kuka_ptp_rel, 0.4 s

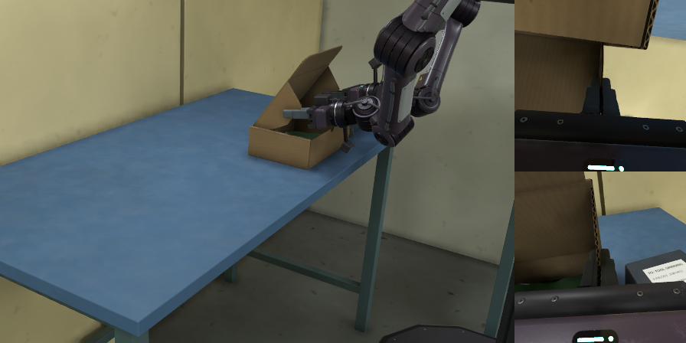R joints 38 19 -122 65 80 -47 64, 524 -115 135, 98 -6 -17, -6 -100 -4, 2. L joints 26 23 -100 68 73 -30 54, 524 122 134, 98 4 -17, -5 100 -4, 2. Torso joints 927. Base. Camera -131 1461 560, 45 -81 -37, -86 -50 5

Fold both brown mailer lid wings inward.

R: PTP_REL {A1 -6.18, A2 -3.19, A3 3.03, A4 -11.32, A5 1.89, A6 9.08, A7 1.15}
R: GRIP(0.0)
L: PTP_REL {A1 -4.14, A2 -4.06, A3 2.65, A4 -10.71, A5 2.16, A6 9.96, A7 2.14}
L: GRIP(0.3)
